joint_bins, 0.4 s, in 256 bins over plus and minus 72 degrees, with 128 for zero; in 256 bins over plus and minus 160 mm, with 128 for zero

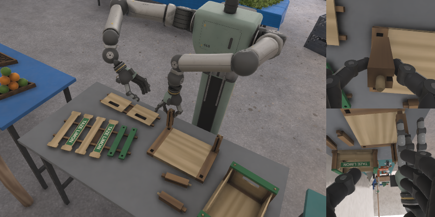R joints 107 69 -113 106 -49 40 -41, 501 -229 1069, -1 73 -69, -100 0 1, 53, tips 0 -36 144, 23 34 147, 0 34 147, -23 35 147. L joints 101 -3 -109 96 -68 8 99, 429 -88 950, 0 -1 -100, 0 100 -1, 23, tips 0 21 144, 23 -78 145, 0 -20 146, -23 -78 145. Torso joints 788. Base. Camera 1241 265 1827, -65 -32 -69, -49 87 6

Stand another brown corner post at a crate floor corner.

128 128 128 128 128 128 128 108 128 128 128 128 128 128 128 128 128 128 128 128 127 127 128 128 128 128 127 17 128 128 128 128 128 128 128 128 128 128 128 128 128 128 128 128
